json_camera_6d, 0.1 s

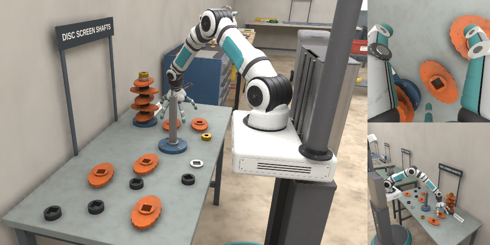R -36 -71 1668, 2 70 71, -26 69 -67, 158, tips 0 -104 138, 98 -32 139, 60 84 138, -61 83 139, -98 -32 139. Base. Camera 703, 2 -91 -41
{"arm": {"position": [-0.036, -0.071, 1.668], "rotation": [0.966, 0.168, -0.198, -0.259, 0.692, -0.674], "gripper": 0.158, "thumb": [0.000, -0.104, 0.138], "index": [0.098, -0.032, 0.139], "middle": [0.060, 0.084, 0.138], "ring": [-0.061, 0.083, 0.139], "little": [-0.098, -0.032, 0.139]}, "base": [0.000, 0.000, 0.000]}

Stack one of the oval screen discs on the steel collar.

{"arm": {"position": [-0.047, -0.083, 1.690], "rotation": [0.978, 0.112, -0.176, -0.198, 0.757, -0.623], "gripper": 0.158, "thumb": [0.000, -0.104, 0.138], "index": [0.098, -0.032, 0.138], "middle": [0.060, 0.084, 0.138], "ring": [-0.061, 0.084, 0.138], "little": [-0.099, -0.032, 0.138]}, "base": [0.000, 0.000, 0.000]}
